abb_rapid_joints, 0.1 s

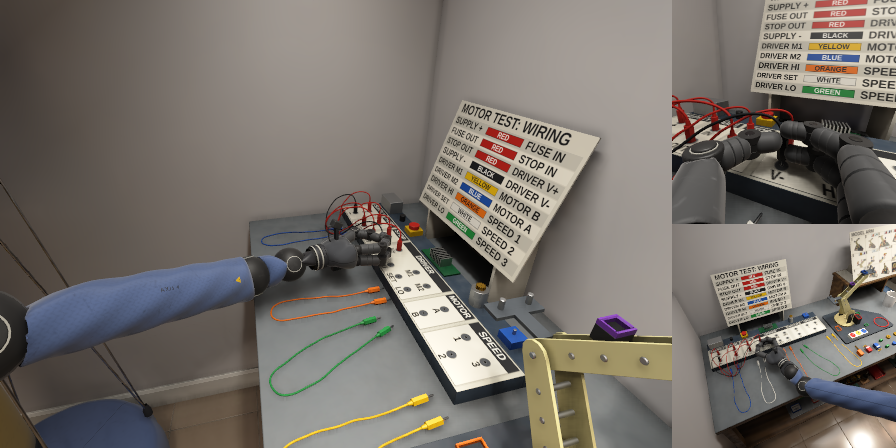R joints 18 21 -46 73 31 -2 122, 958 -165 74, 99 11 -4, 11 -99 2, 0, tips 0 -14 159, 15 5 161, -15 12 161. Torso joints 933. Base. Camera 543 -840 538, 34 81 -47, 92 -39 0
MoveAbsJ [18.2,21.2,-45.9,73.3,30.7,-2.0,121.8], vmax, fine, tool0;
g_MoveTo 0.0;
Set_thumb [0.0,-13.8,159.2];
Set_index [15.2,4.6,161.3];
Set_middle [-15.2,11.8,160.8];
Set_torso [933.2];
Set_base [0.0,0.0,0.0];

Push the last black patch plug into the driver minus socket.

MoveAbsJ [18.2,20.9,-45.8,72.4,30.7,-1.4,121.9], vmax, fine, tool0;
Set_thumb [0.0,3.1,147.1];
Set_index [15.2,-10.4,151.3];
Set_middle [-15.2,-3.2,151.8];
